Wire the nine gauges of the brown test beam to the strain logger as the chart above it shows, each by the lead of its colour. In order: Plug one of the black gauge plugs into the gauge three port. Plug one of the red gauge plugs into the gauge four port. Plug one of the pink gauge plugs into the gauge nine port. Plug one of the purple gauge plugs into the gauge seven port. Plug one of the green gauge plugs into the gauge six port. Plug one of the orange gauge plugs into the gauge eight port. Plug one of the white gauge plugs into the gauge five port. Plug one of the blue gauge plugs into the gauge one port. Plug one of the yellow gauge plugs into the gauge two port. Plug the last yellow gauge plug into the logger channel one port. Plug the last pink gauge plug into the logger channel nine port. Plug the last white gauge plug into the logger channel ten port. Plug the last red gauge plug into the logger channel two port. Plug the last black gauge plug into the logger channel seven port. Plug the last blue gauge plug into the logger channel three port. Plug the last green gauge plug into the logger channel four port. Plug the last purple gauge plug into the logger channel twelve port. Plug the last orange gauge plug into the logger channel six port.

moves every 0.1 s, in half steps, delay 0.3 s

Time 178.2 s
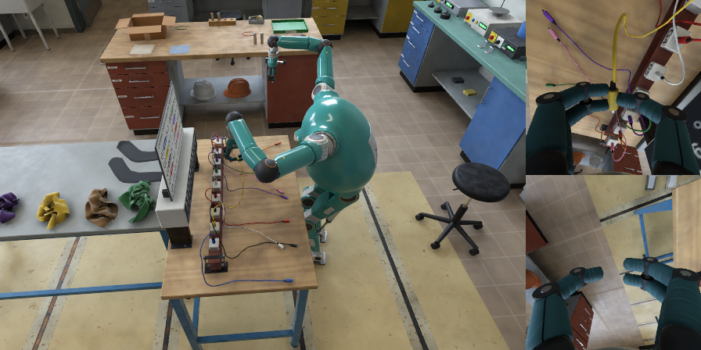C545 R516762726500600500480500402024t500479629i512520630m488520631e590711722 L466764536500600502412501452007t500512627i512487629m488488629e507720473

L446496390500450502500
L444500394498448502500
L441510395498444500500
L441518397498442500500
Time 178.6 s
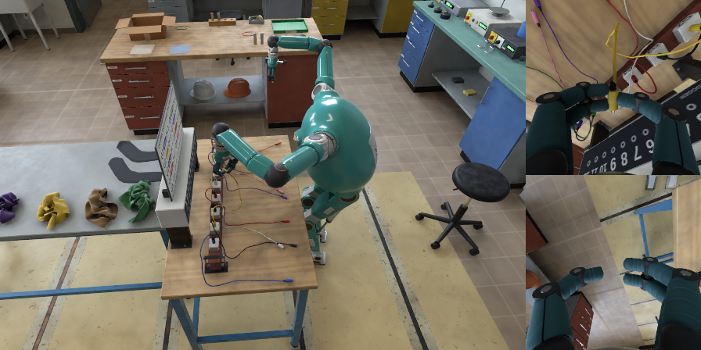C545 R516761726500600500480500402024t500479629i512520630m488520631e590711722 L454762512499600502439501421007t500512627i512487629m488488629e514719468

L441528401498444502500
L443540416498452502500
L450550437498464502500
L461552462498480502500
